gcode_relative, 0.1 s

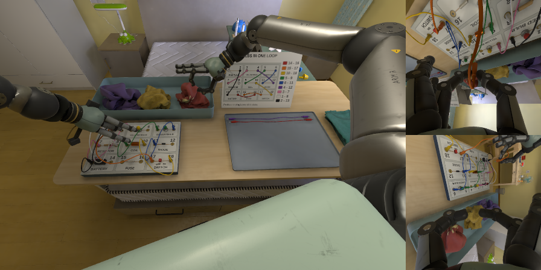R 639 -161 274, 3 78 -63, 22 61 76, 18, tips 0 -19 129, 23 102 129, 0 17 130, -23 101 130. L 585 165 224, 30 -41 -86, 81 59 0, 5, tips 0 14 145, 23 -78 145, 0 -9 147, -23 -78 145. Base. Head -19 54. Camera 125 -24 685, 55 -19 -81, -32 -95 0

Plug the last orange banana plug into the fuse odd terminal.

T1 G91 G1 X-1.6 Y-14.7 Z-8.7 A-4.2 B-5.2 C5.8 S18.6
T2 G91 G1 X-12.2 Y15.4 Z-11.4 A-0.1 B0.0 C1.0 S0.0
